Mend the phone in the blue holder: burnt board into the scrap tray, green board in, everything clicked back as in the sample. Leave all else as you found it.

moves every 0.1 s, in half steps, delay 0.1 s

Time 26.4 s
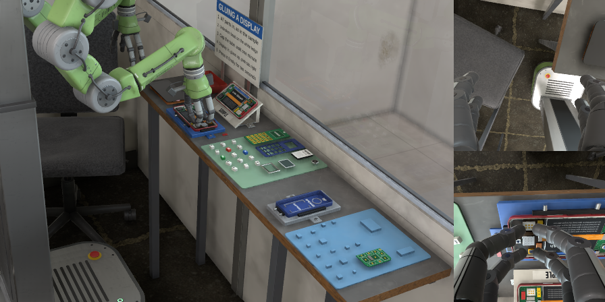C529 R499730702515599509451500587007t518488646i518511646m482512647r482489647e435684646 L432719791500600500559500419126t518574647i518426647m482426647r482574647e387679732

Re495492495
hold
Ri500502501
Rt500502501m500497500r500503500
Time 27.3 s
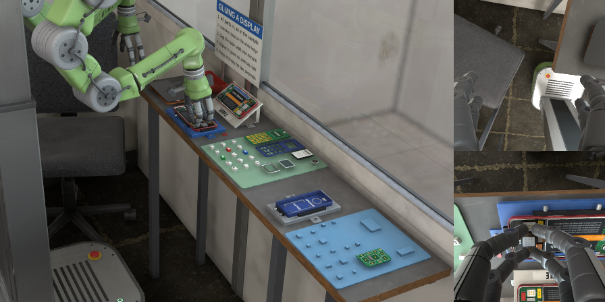C529 R499730702515599509451500587001t518493647i518511646m482507647r482493647e434683645 L432719790500600500559500419126t518574647i518426647m482426647r482574647e387680732

Rt500528480i500459471m500461469r500539469
hold
R498502500t500528481m500463471r500537471
hold
Rm500463472
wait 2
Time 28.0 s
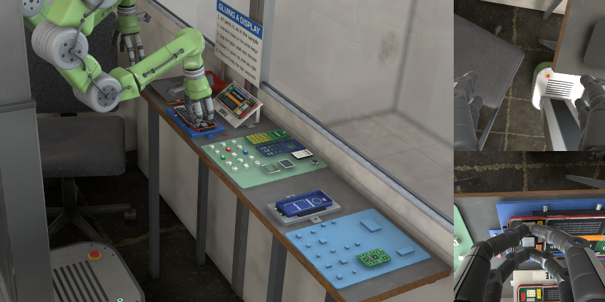C529 R499730702515599509451500587001t518493646i518510646m482505645r482496645e435683646 L432719790500600500559500419126t518574647i518426647m482426647r482574647e387680732

R498496500
R498490500
R498484500t500526483i500463475m500466475r500534475
R498480500t500520488i500470482m500473483r500527483
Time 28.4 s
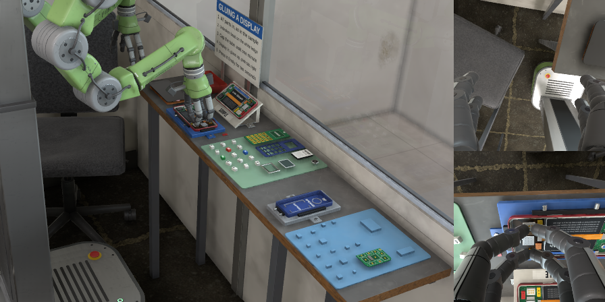C529 R499729702515599508451500587001t518493646i518511646m482505645r482496645e435683646 L432719791500600500559500419126t518574647i518426647m482426647r482574647e387680732

R498486500t500513493i500478488m500481489r500519489
Rt500512494i500479490m500483491r500517491
hold
Rr500518490
R500498500t500511494i500481490m500484491r500516491
R499490512t500510496i500483492m500486493r500514493
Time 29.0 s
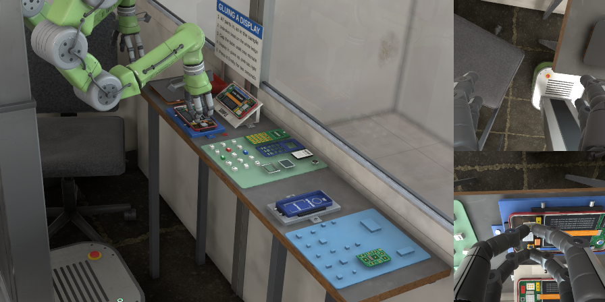C529 R499727703515599509451500587001t518494646i518511647m482505645r482495646e435683646 L432719791500600500559500419126t518574647i518426647m482426647r482574647e387679732

R497484528t500508496i500485493m500488494r500513494
R494488548i500486494m500489495r500511495
R492496564t500507496i500487494
R492500579t500507497i500488494m500490495r500510495
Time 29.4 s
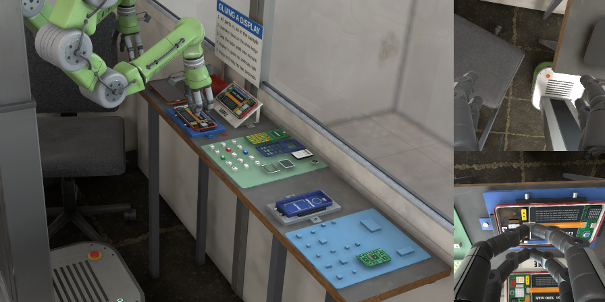C529 R498725713515599508451500587001t518493646i518510647m482506646r482495646e440682651 L432719790500600500559500419126t518574647i518426647m482426647r482574647e387680732

R490500586i500487494m500489495r500511495
R491498593t500509496i500485493m500487494r500513494
R490498595t500511494i500484492m500485492r500515492
R489500592t500512494i500482491m500483491r500517491
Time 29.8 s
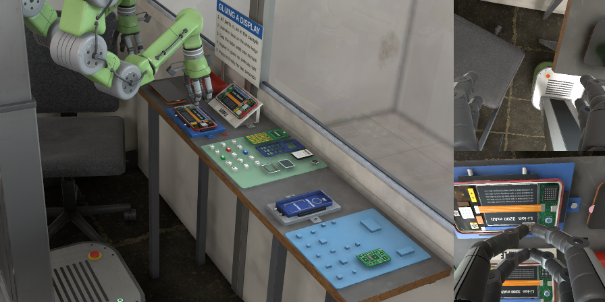C529 R497725730515599508452501587001t518493646i518510646m482506646r482495646e445682661 L432719791500600500559500419126t518574647i518426647m482426647r482574647e387680732

R490504586t500514493i500480490m500481490r500519490
R491514574t500515492i500478488m500479488r500521488
R493524558e510490540 Le500502500
R495532534
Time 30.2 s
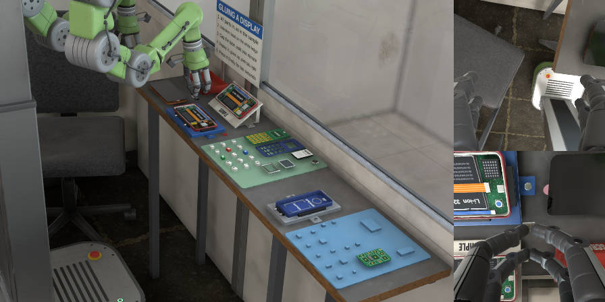C529 R495727748515599507451501587001t518493646i518510646m482505645r482495645e450679674 L432719791500600500559500419126t518574647i518426647m482426647r482574647e387680732

R499532512m500480489r500520489
R500524502
R500512498
Rt500510495i500484492m500486493r500514493
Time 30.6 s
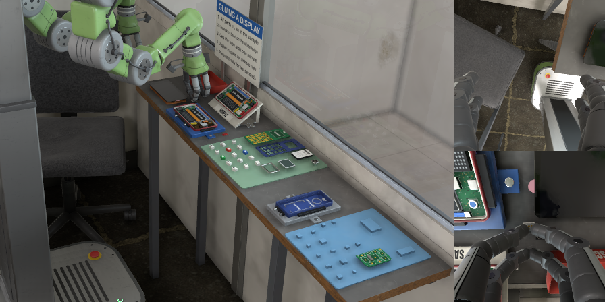C529 R494733751515599508451500587001t518493646i518510646m482505645r482495645e451679678 L432719791500600500559500419126t518574647i518426647m482426647r482574647e387680732

Rt500502498i500494497m500497498r500502498
R499498498t500496500i500501500m500506501r500494501
Rt500495501i500502501m500506501r500494501
Ri500503501r500495501
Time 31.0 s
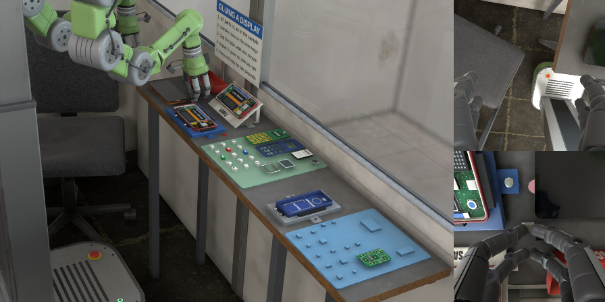C529 R494733751515599508451500587003t518491646i518509646m482508646r482492646e451679677 L432719791500600500559500419126t518574647i518426647m482426647r482574647e387680732

hold
R501494496
R500478494
R499464487500500498500t500498500i500502500m500503500r500497500
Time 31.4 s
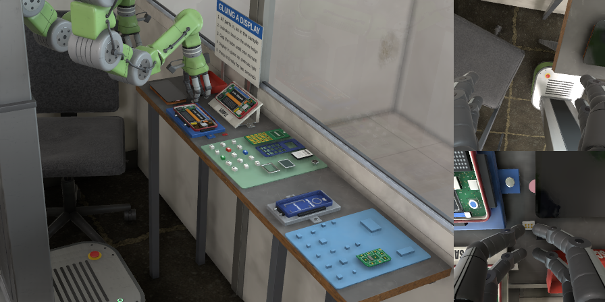C529 R495732751515599508451500587009t518488647i518512647m482512646r482488647e451679677 L432719791500600500559500419126t518574647i518426647m482426647r482574647e387680732

R499458463501500496500t500492500i500508500m500508500r500492500
R500464436501500496500t500487500i500513500m500514500r500487500
R501478414503500495500t500484500i500517500m500517500r500483500
R502492402503500495500t500483500i500518500m500518500r500482500
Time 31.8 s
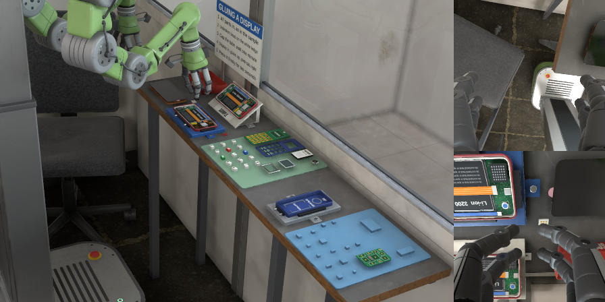C529 R495725742518598510451500587028t518477647i518521647m482521647r482479647e448679671 L432719791500600500559500419126t518574647i518426647m482426647r482574647e387680732

R502500403501500494500t500483500i500519500m500518500r500481500
R502502418501502494500t500483500i500519500m500519500r500481500
R501506438501502496500t500484500i500517500m500517500r500483500
R501512457500500498500
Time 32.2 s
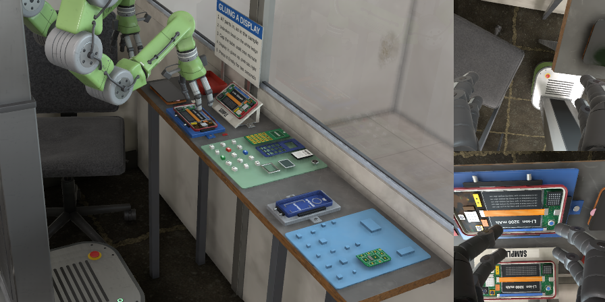C529 R495724723522597513452500588072t518456647i518544647m482543647r482456647e441683655 L432719790500600500559500419126t518574647i518426647m482426647r482574647e387680732

R500510477
hold
R499500498
Rm500501500
R499500498
R499508498500500498500
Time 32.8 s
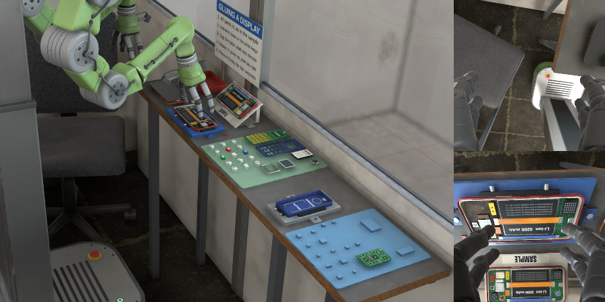C529 R496726719522597513451500587088t518448647i518551647m482551647r482448647e438684650 L432719791500600500559500419126t518574647i518426647m482426647r482574647e387680732

R499516498
R498514500
R498510500
R499508498
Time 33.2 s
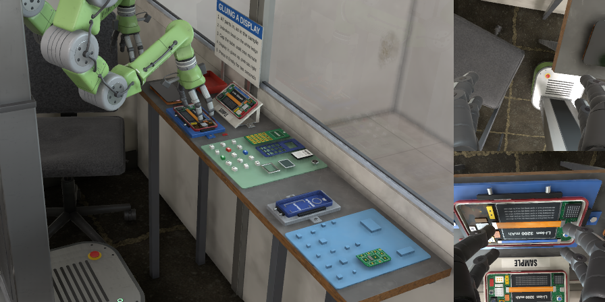C529 R495729719523597513451500587088t518448647i518551647m482552647r482448647e438685650 L432719791500600500559500419126t518574647i518426647m482426647r482574647e387680732

R499506498
hold
hold
Rt500500499
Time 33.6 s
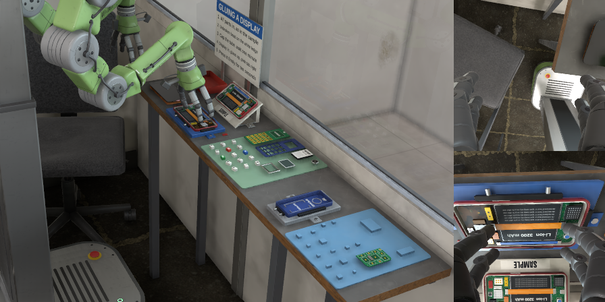C529 R495730719523596512451500587088t518448647i518551647m482552647r482448647e437685650 L431719791500600500559500419126t518574647i518426647m482426647r482574647e387680732

Rt500506500i500496500m500495500r500505500
Rt500512500i500490500m500489500r500511500
Rt500513500i500489500m500488500r500512500
Ri500489500m500488500r500512500
Rt500496500i500500499m500488500r500512500
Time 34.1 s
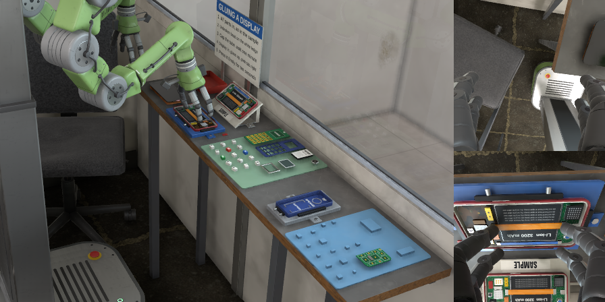C529 R496730719523596513451500587079t518453647i518548647m482543647r482457647e437685650 L432719791500600500559500419126t518574647i518426647m482426647r482574647e387680732

Rt500511499i500479498m500482497r500518497
Rt500527496i500458491m500466489r500534489
Rt500540490i500443481m500456479r500544479
Ri500443480m500468484r500532484
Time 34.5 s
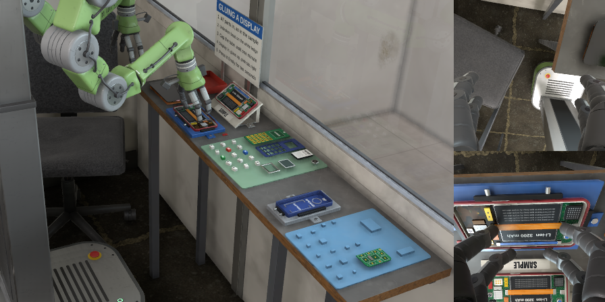C529 R495730719523596513451500587079t518453647i518547646m482521643r482479644e437685650 L432719791500600500559500419126t518574647i518426647m482426647r482574647e387680732

Rm500487494r500513494
Rm500488495r500512495
R499502498
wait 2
R499496498
R499490498
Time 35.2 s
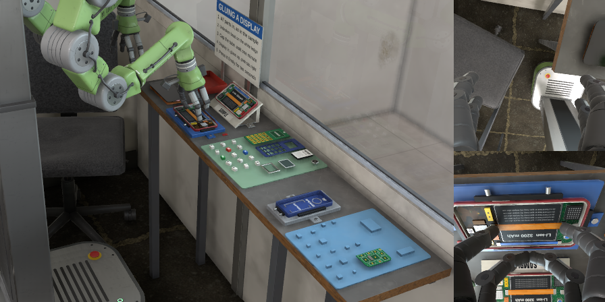C529 R496730719523597513451500587078t518453647i518548646m482506638r482495638e437685650 L432719791500600500559500419126t518574647i518426647m482426647r482574647e387680732

R499482498
R499478498
hold
R498496500
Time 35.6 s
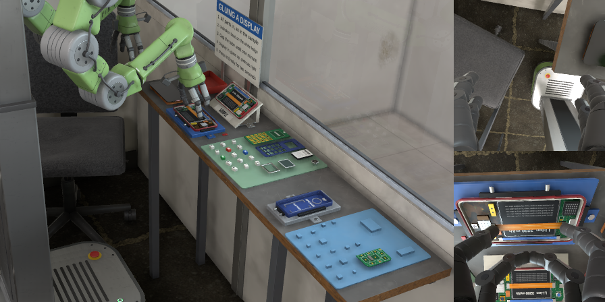C529 R496726719523596513451500587078t518453647i518548646m482506638r482495638e438684650 L432719791500600500559500419126t518574647i518426647m482426647r482574647e387680732

hold
hold
R497490512t501537492i500446483m500490495r500510495
R493484527t501531494i500453488m500497499r500503499
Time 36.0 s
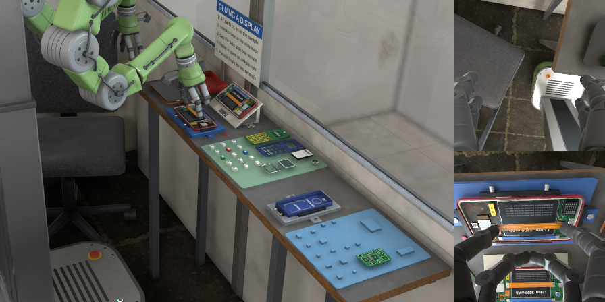C529 R495726719523597513451500587078t518453647i518548646m482506638r482495638e438684650 L432719791500600500559500419126t518574647i518426647m482426647r482574647e387680732

R488488547t500527496i500458491m500502501r500498501
R484494564t500524497i500462493m500505502r500496502
R483498576t500521497i500465494m500506502r500494502
R480500586t500520498i500467495m500506503r500493503
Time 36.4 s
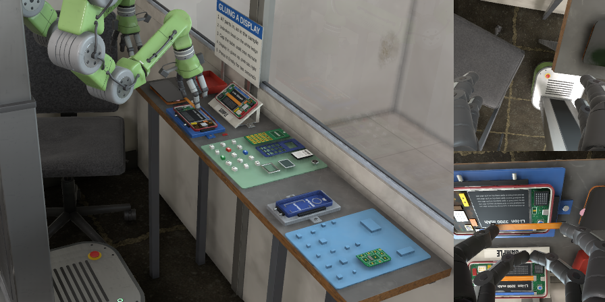C529 R493724731523597512451500587079t518453647i518548646m482509640r482492640e441683657 L432719791500600500559500419126t518574647i518426647m482426647r482574647e387680732

R479498590t500519498i500469495m500506502r500494502
R479498592t500518498i500470496r500496501
R479500590t500517498i500471496r500497500
R478502585m500502501
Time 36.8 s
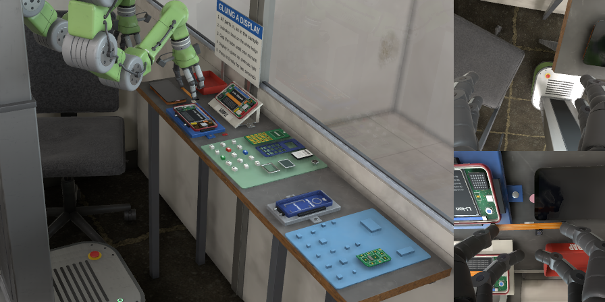C529 R489725751523597512452501587079t518453647i518548646m482515642r482485642e446681671 L432719791500600500559500419126t518574647i518426647m482426647r482574647e387680732

R482514572t500517499i500472497r500498501
R488526555
R492532531t500516499i500473497m500501500
R497532514
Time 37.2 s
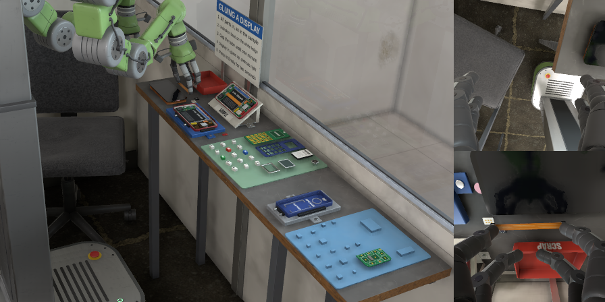C529 R485730766523597512452501587079t518453647i518547647m482517643r482483643e447678685 L432719791500600500559500419126t518574647i518426647m482426647r482574647e387680732

R498524501
R499510498i500474497m500501500r500499500
Rt500511499i500481498m500509502r500492502
Rt500502500i500494500m500523504r500477504
